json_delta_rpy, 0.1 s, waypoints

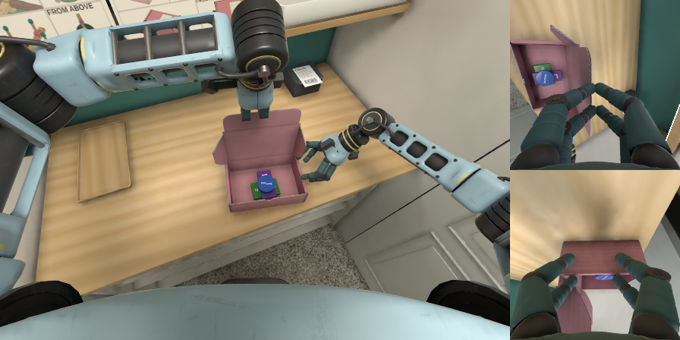R 466 -157 68, -9 63 -78, -99 -13 0, 54, tips 19 -35 131, 19 35 131, -19 35 131, -19 -35 131. L 494 6 291, 43 6 -90, 89 13 44, 0, tips 19 6 131, 19 -6 132, -19 -4 131, -19 8 131. Base. Head 0 60. Camera 118 0 647, 51 0 -86, 0 -100 0

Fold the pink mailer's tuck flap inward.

{"right": {"position": {"x": -2.0, "y": 0.0, "z": -8.1}, "rotation": {"roll": -1.2, "pitch": 0.1, "yaw": 0.2}, "thumb": {"thumb_x": 0.0, "thumb_y": -0.6, "thumb_z": 0.0}, "index": {"index_x": 0.0, "index_y": 0.6, "index_z": 0.0}, "middle": {"middle_x": 0.0, "middle_y": 7.9, "middle_z": 1.1}, "ring": {"ring_x": 0.0, "ring_y": -1.7, "ring_z": 1.4}}, "left": {"position": {"x": 2.0, "y": 0.0, "z": -4.0}, "rotation": {"roll": 0.4, "pitch": 0.1, "yaw": -0.3}, "thumb": {"thumb_x": 0.0, "thumb_y": -3.4, "thumb_z": -1.6}, "index": {"index_x": 0.0, "index_y": 4.9, "index_z": -3.0}, "middle": {"middle_x": 0.0, "middle_y": 5.2, "middle_z": -2.6}, "ring": {"ring_x": 0.0, "ring_y": -3.7, "ring_z": -1.6}}, "base": {"forward": -0.2, "left": 0.0, "turn_left": 0.0}, "head": {"pan": 0.2, "tilt": -0.6}}
